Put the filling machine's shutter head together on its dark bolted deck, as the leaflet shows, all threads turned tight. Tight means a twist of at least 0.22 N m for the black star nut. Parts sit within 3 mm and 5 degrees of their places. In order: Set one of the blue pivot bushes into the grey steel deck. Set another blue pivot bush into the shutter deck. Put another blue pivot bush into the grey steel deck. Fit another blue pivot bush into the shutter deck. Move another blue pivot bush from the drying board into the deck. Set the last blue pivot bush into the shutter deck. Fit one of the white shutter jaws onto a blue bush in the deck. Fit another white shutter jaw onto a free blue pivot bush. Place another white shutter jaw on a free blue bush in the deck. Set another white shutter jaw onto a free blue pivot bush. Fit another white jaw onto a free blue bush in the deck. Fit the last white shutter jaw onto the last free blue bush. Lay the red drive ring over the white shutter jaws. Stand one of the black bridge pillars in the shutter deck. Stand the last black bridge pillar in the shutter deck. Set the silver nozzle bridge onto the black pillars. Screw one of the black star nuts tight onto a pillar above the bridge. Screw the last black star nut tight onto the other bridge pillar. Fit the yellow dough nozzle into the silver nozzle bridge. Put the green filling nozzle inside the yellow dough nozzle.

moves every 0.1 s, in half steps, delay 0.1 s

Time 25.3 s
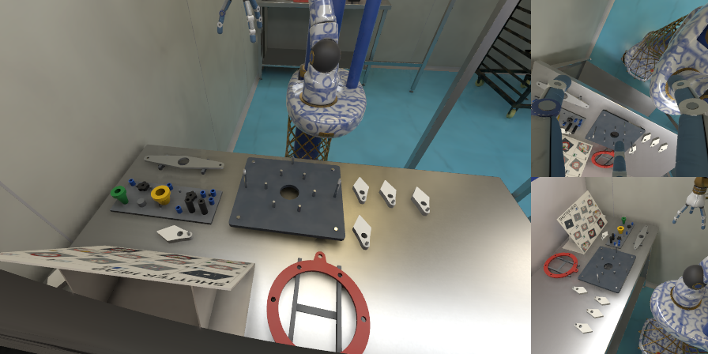C547 R482566479500600500599500486142t500418647i571541647m429541647e541520531

hold
R502500490
R506500475500502500500
R511500453500504500500
R514500433500504500500
R518500416500506500500
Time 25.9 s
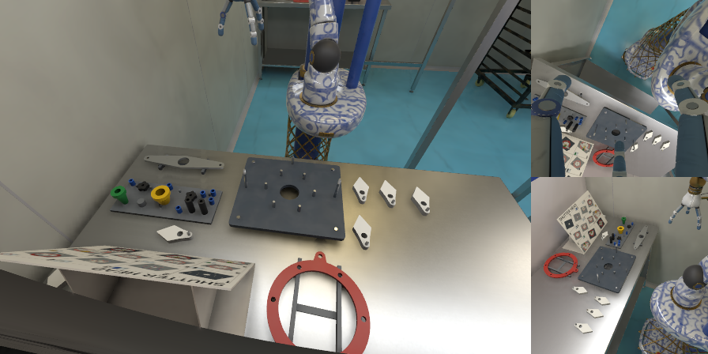C547 R484566472500600500599500484142t500418647i571541647m429541647e541518528

R522500398500506500500
R526500391498508500500
R527500387498508500500
R524500389498508500500
R525500387498508500500
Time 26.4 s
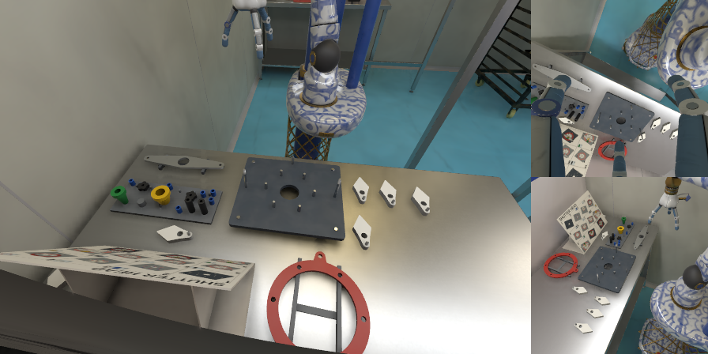C547 R489566445500600501597500478142t500418647i571541647m429541647e541511509

R522500400498506501500
R516500424498504501500
R509500455
R503500480498502500500
hold
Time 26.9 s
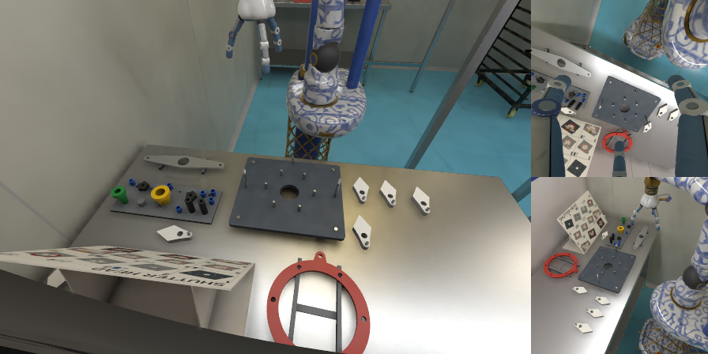C547 R494566425500600500596500474142t500418647i571541647m429541647e549508485

hold
hold
B501497500
B504489499
B507478498
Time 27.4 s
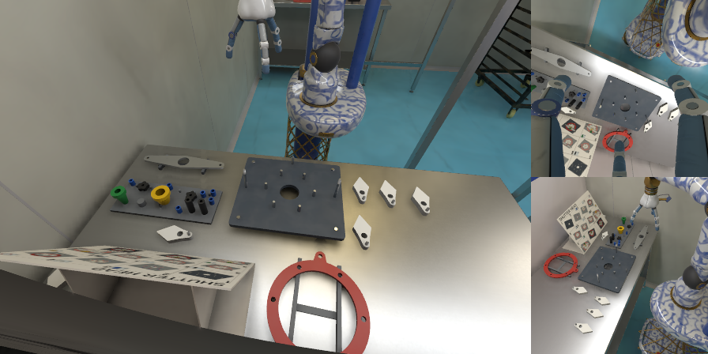C547 R493566425500600500596500473142t500418647i571541647m429541647e548508484

B511467498
B515458497
B518450497
R498500500 B519443496
B520439496
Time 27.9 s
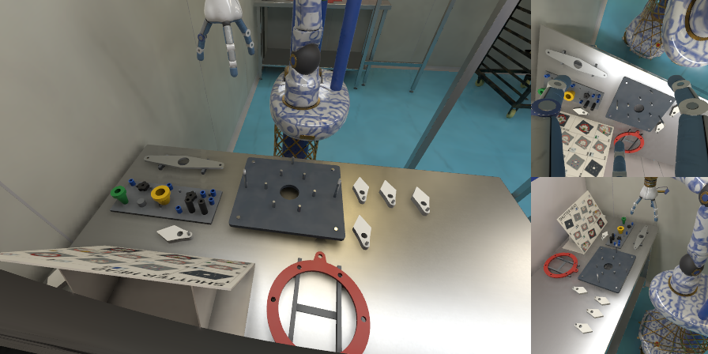C547 R471566421500600500596500472142t500418647i571541647m429541647e529508481

B521436495
B522435496
B522437496
B521441496
B518446496
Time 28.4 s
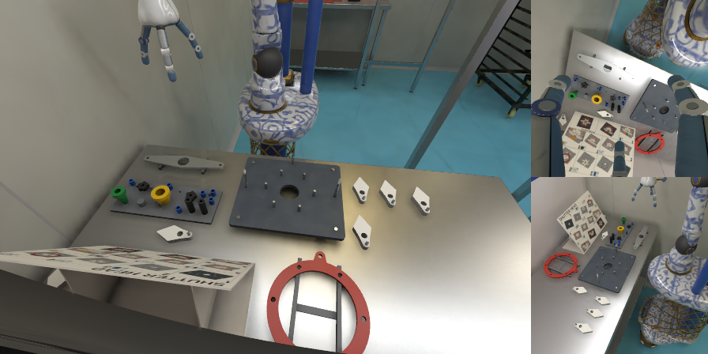C547 R434566416500600500596500471142t500418647i571541647m429541647e495508475

B516453497
B513462497
B510471498
B506482499
hold
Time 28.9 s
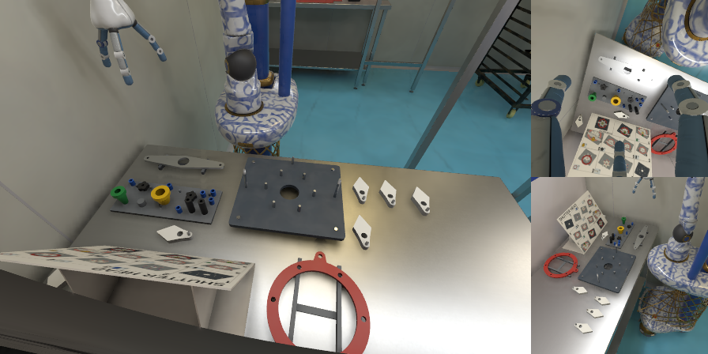C547 R412566413500600500595500470142t500418647i571541647m429541647e471508471

hold
B500500500
hold
R497506495
R503512488501500502500
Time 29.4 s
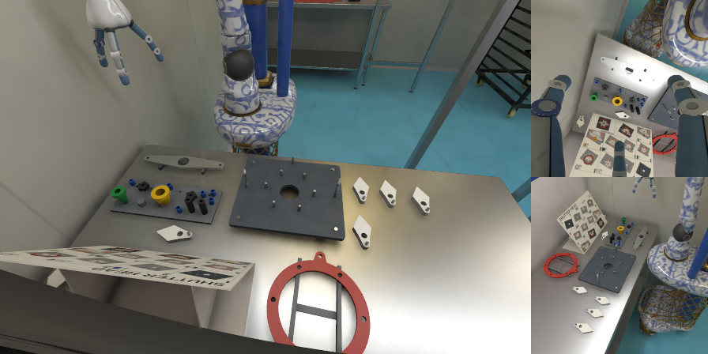C547 R411566413500600500595500470142t500418647i571541647m429541647e468508471

R505520481501502504500
R504530474501502506500
R503540470501502506500e503502480
R504552466503500507500e498502475
R502562466501502504500e494504472
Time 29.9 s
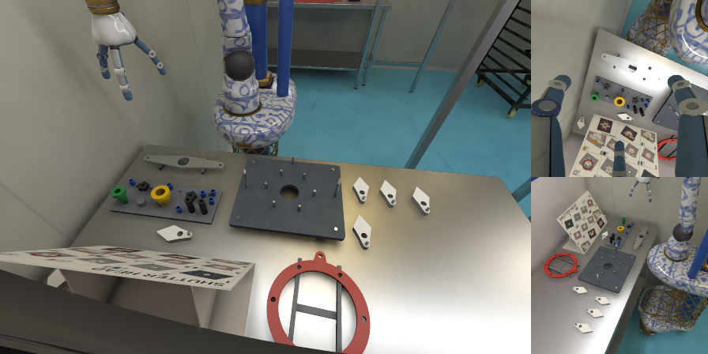C547 R412574407496600501595505468142t500418647i571541647m429541647e470508466

R504570464e491506469
R505572468500502500500e484508472
R506574473500502498500e477506474
R508570475499502496500e474506479
R509562480497502493500e475506484
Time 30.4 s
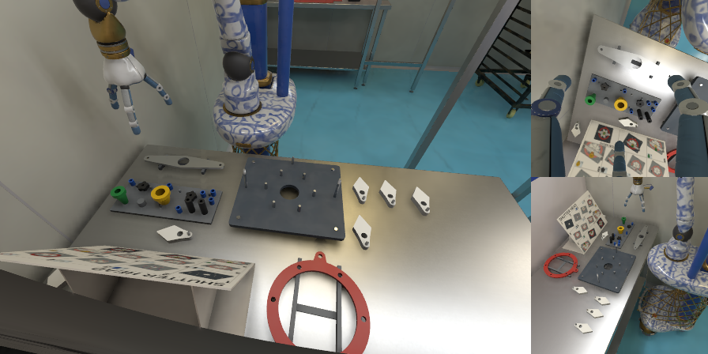C547 R413593398495600503594505467142t500418647i571541647m429541647e467510458

R510554484496502493500e478506491
R511542488495502495500e481504495
R508528494e486504499
R505514497499500498500
hold
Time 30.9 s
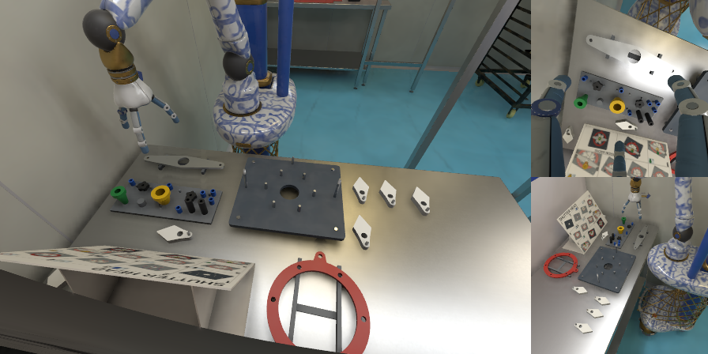C547 R415604395499600501594501465142t500418647i571541647m429541647e461511455

hold
R500502498
R510510492t500506500i495497500m505497500
R522518485500498500500t500512500i490494500m510494500
R539530474500494500500t500511500i490494500m510494500
R551540465498494500500t500509499i491495499m509495499
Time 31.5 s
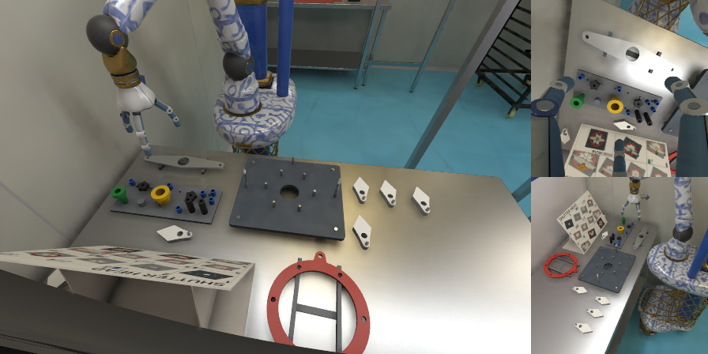C547 R418606393500600500594500466134t500425647i565537647m435538647e461512454

R564552456498492500500t500506500i491495500m509495500
R574560450500492500500t500505500i490495500m510495500
R578564449500490500500t500506500i490494500m510494500
R578562447498490500500t500507500i490494500m510494500
R578562447498490500500t500508500i490494500m510494500
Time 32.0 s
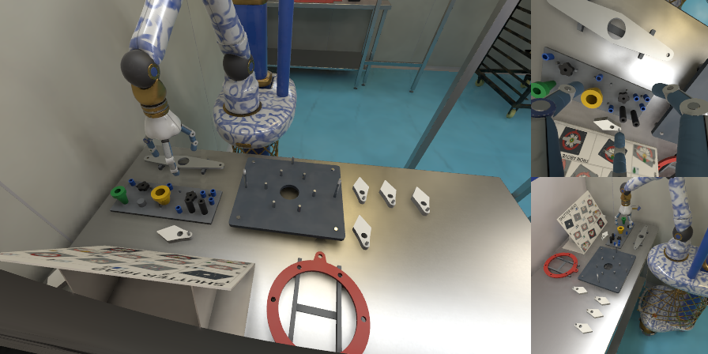C547 R434621381500600501596500473103t500437647i550529647m450529647e461515445

R576562448498492500500t500508500i490494500m510494500
R566558454498492500500t500508500i490494500m510494500
R556550464498494500500t500508500i490494500m510494500
R537540476498496500500t500508500i489494500m511494500
R520534486t500511500i489494500m511494500
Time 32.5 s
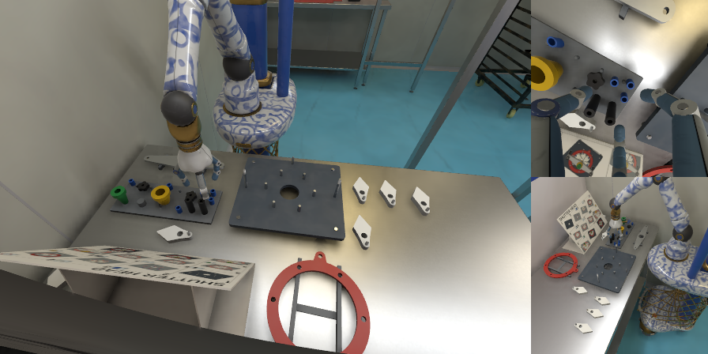C547 R453636369500600500598500481071t500450647i535520647m465520647e463522431

R507524496t500512500i489494500m511494500
R502514499t500512500i489494500m511494500
R500506500t500512500i495497500m505497500
Rt500513500i495497500m505497500
Rt500513500
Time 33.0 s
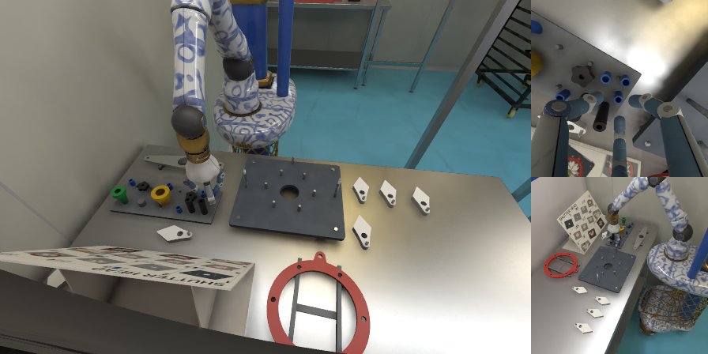C547 R455642367500600499598500481036t500467647i520512647m480512647e463524427

Rt500508497i488493495m512493495
Rt500502500i499499500m501499500
Rt500501500
Rt500501501i505503502m495503502
hold
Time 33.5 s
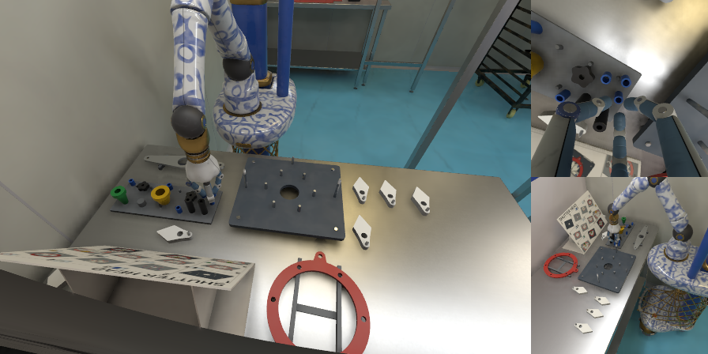C547 R455642367500600499598500481021t500479646i515509646m485509646e463524427

hold
R498512500
R496526501
R496530501
R498526501
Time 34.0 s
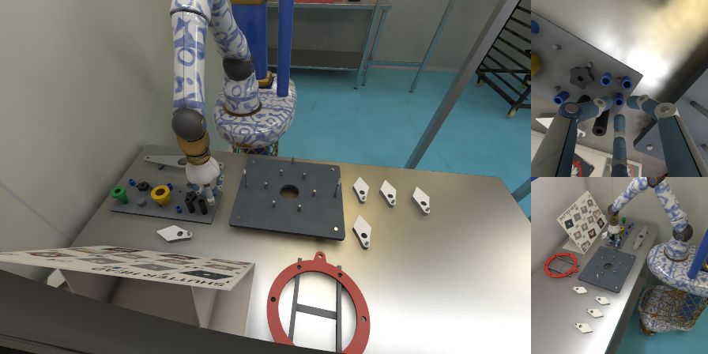C547 R455644367500600499598500481024t500480646i517510647m483510647e462525425

R500516500
R500510500
hold
R500502500
hold
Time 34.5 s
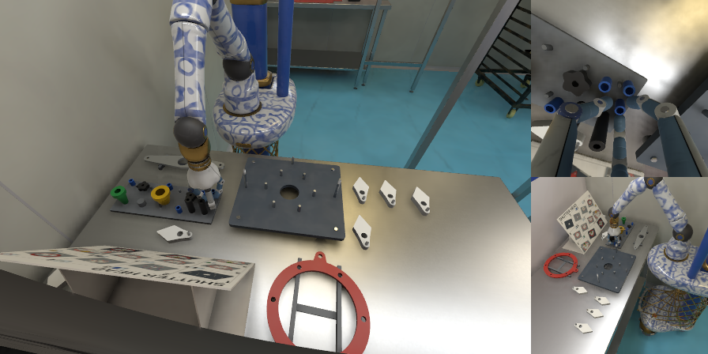C547 R455649367500600499598500481024t500480646i517510647m483510647e462527423

hold
Rt500502501i497498500m503498500
Rt500504501i495497500m505497500
Rt500505500
Rt500504498i495497498m505497498
R500496500t500508496i491495495m509495495
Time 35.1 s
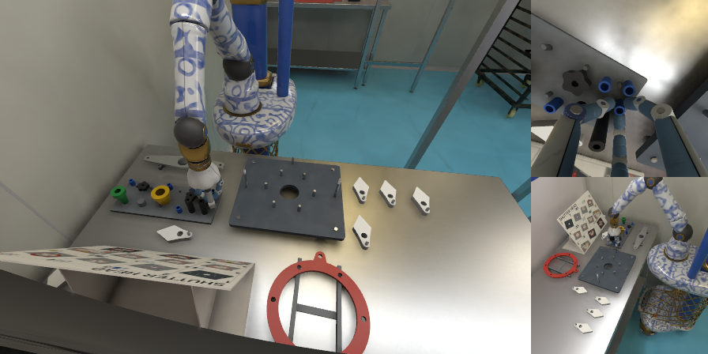C547 R455649367500600499598500481015t500485647i513508647m487508647e462527423

R500484500t500501500i499499500m501499500
R502468500t500502500i497498499m503498499
R515450499t500506497i491495495m509495495
R533436500t500510495i486492492m514492492
R555428501t500508496i489494494m511494494
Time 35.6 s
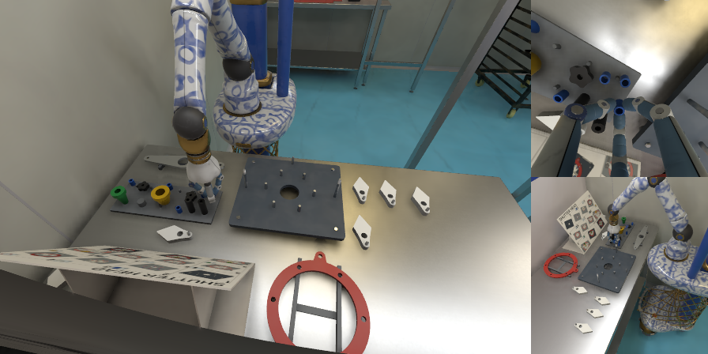C547 R457641367500600499598500481011t500486646i511507646m488507646e463525426

R571424503
R582428501
R590438501i490494495
R600464501
R606492503
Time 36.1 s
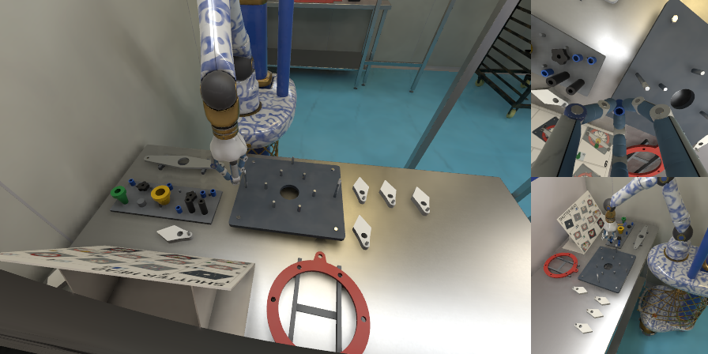C547 R477623367500600499598500481010t500486646i511507646m489506646e471518436

R611508502
R613514502502502499500
R610516504t500507497i491494495m509495495
R611514502
R611514502
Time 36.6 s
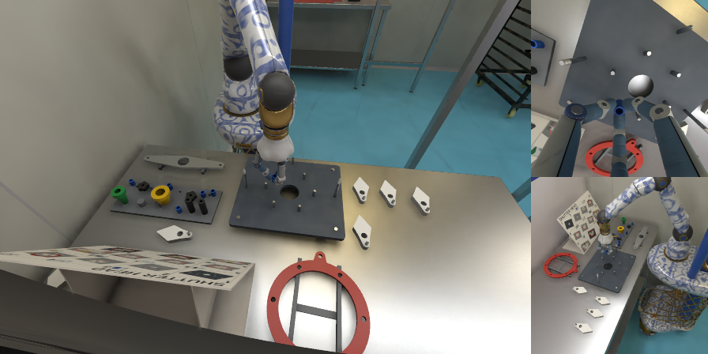C547 R506626367500600500598500480011t500486646i511506646m489506646e481520432

R608514503i491495495
R596516502m509496496
R580516500
R553518500
R531522501t500506497i492495496m508495496
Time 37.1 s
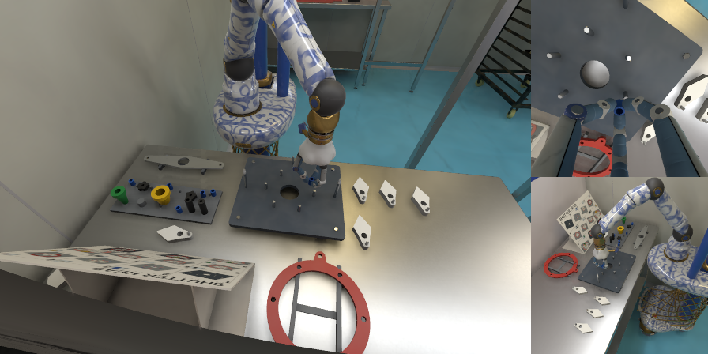C547 R532630367500600500598500480011t500486646i511507646m488507646e492525427

R512518501
R502512500t500505497i493495496m508496496
R500506500500500500500
hold
R500502500t500508497i490494495m510495495
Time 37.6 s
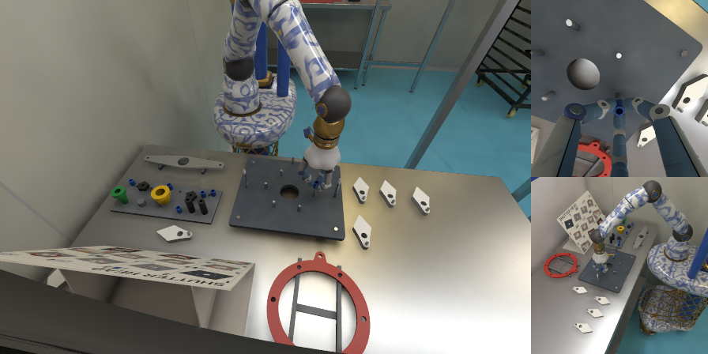C547 R534633367500600500598500480011t500486646i512506646m488507646e495528424

R498500500t500509496i489494493m511494493
Ri488493493m512493493
Ri489494494m511494494
Rt500508496m510494494
R499502498
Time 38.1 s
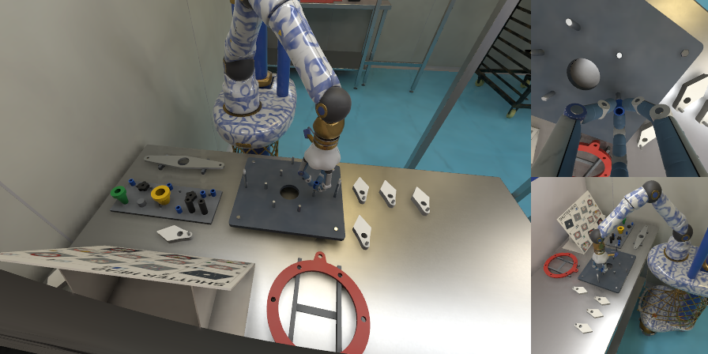C547 R534633367500600500598500480010t500486646i511506646m489506646e495528424

R495504495500500498500
R495504495
R499504498
R500508500
R500510500
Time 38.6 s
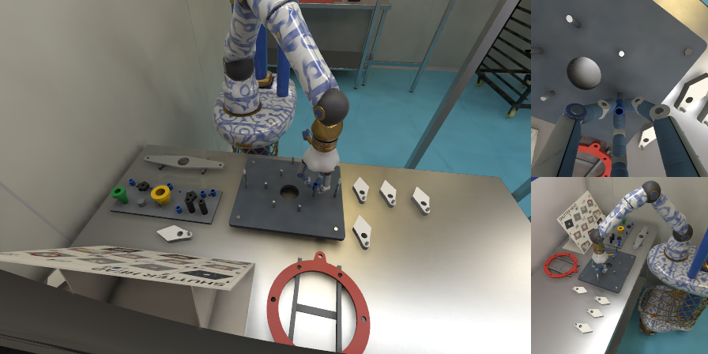C547 R534634367501600500598499480010t500486646i511506646m488506646e495528423

R500512500
R500512500
R500512500
R500510500
R498510500
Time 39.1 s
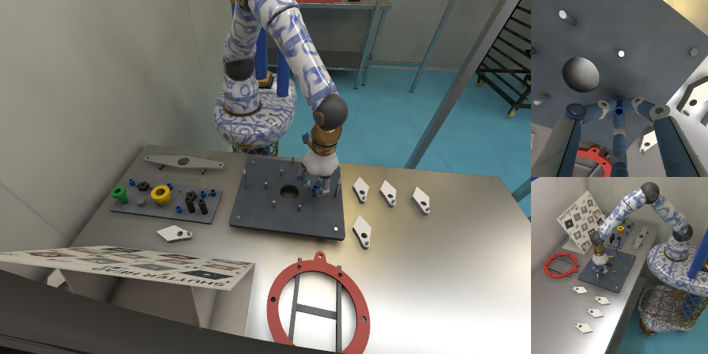C547 R534638367501600500598499480010t500486646i511506646m489506646e495530422

R498512500
R500512500
R500512500
R498512500
R498512500
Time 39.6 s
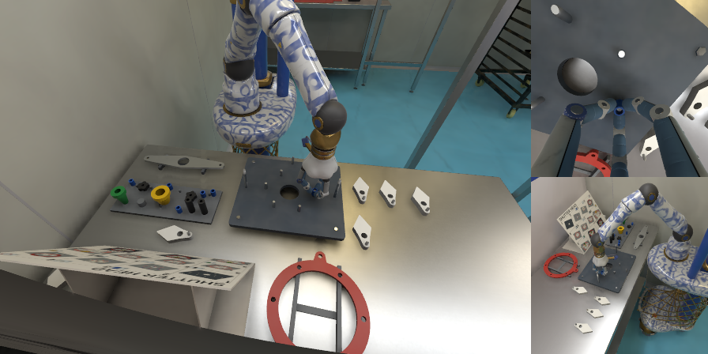C547 R534641367501600500598499480010t500486646i511507646m489506646e496531421

R500512500
R500510500
hold
R500500500t500509496i489492493m511494494
hold
hold
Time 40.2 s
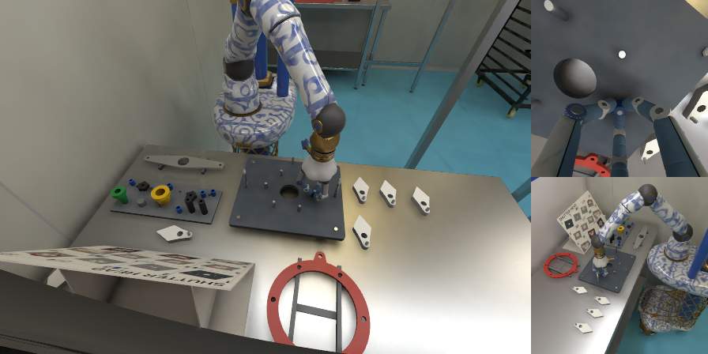C547 R534643367501600500598499480010t500486646i511506646m489506646e496532420

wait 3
R498498500t500506497i492495496m507496496
R500498500t500501499i498499499m502499499
Rt500499500i501500500m499500500
Rt500499500i501500500m499500500
R500498500t500498500i501501500m499501500
R500496500t500498500i502501500m498501500
R500484500t500497500i503502500m497502500
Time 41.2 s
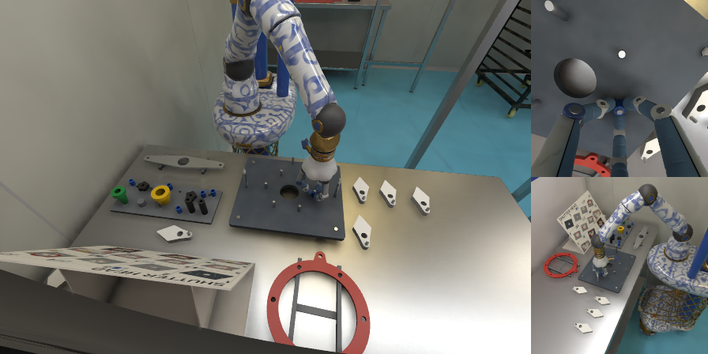C547 R534642367501600500598499480015t500484646i513507647m487507646e496532420

R496470501500502500500t500498500
R474458504500508500500t500498500m498501500
R449452506500516500500i501501500m498501500
R422452506500524500500i501501500
R403456510502530500500
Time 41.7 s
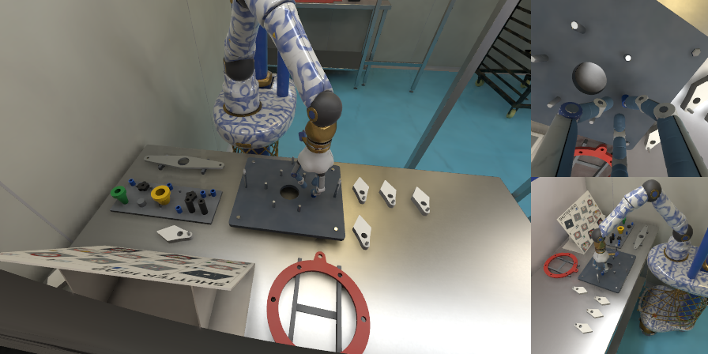C547 R529634367501600500597499475021t500481646i516509647m484509646e492527425

R392460511501534502500
R392460511501534502500
R393460510501534502500
R391462509500534500500
R389468511500536500500
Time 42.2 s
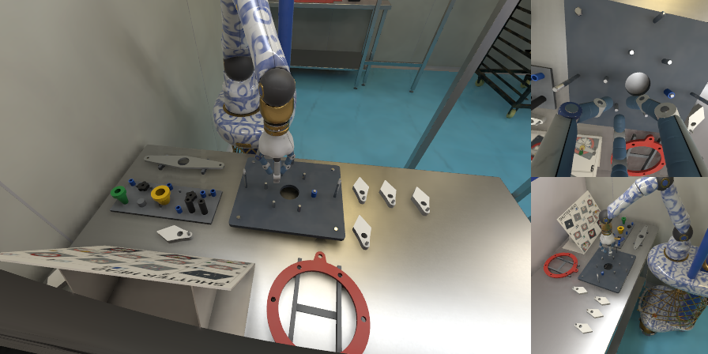C547 R502623370501600500585499448023t500481646i517510647m483510646e481518436

R388478513501536502500
R390496511501536502500
R393516510501534502500
R403546510502530500500
R416568509500526500500
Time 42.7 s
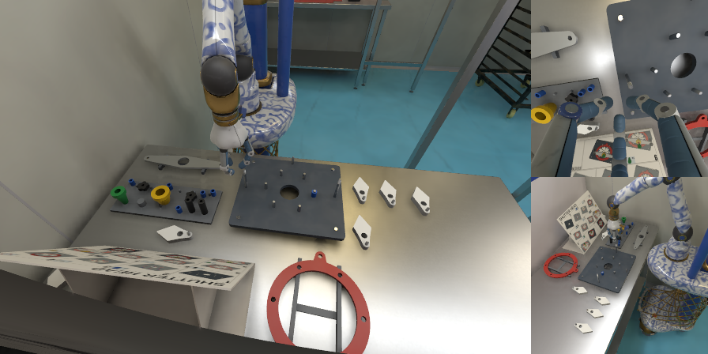C547 R473620373500600500564500423023t500481646i517510647m483510646e474514442

R433574507500522502500
R445564506500518502500
R466552504500512502500
R481540502
R494526501500502502500
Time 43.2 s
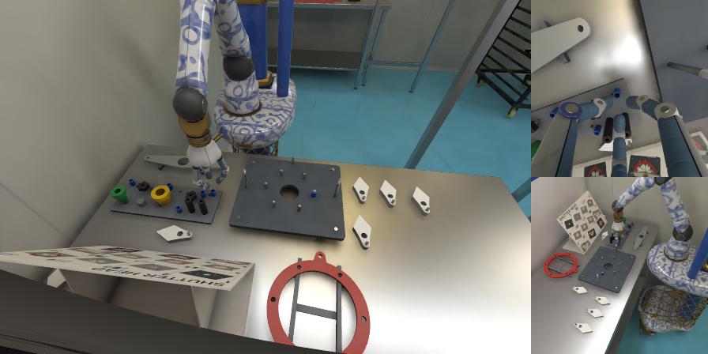C547 R456637375500600500549500413023t500481646i517510647m483510646e468519434

R498516501
hold
hold
hold
R500516500
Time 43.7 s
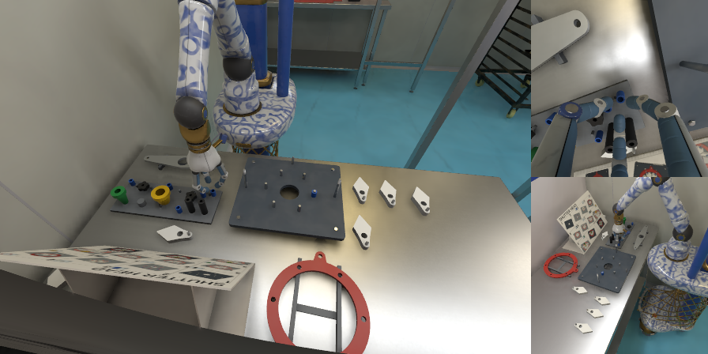C547 R455641375500600500548500412023t500481646i517510647m483510646e467521431

R502530500
R502534500
R500528500
R500520502
R500512500
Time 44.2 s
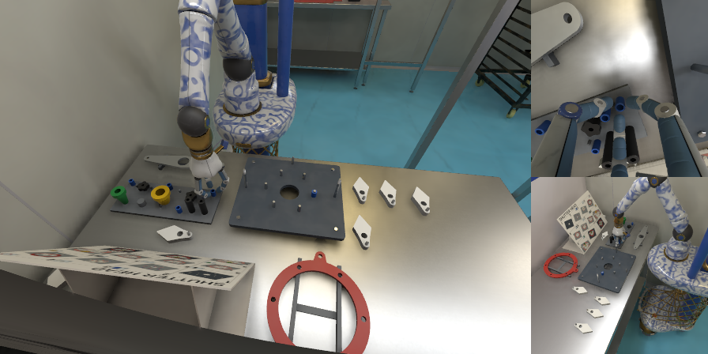C547 R455647375499600500548500412023t500481646i517510647m483510646e467523427

R500506500
hold
hold
hold
Rt500504500i496498500m503498500
hold
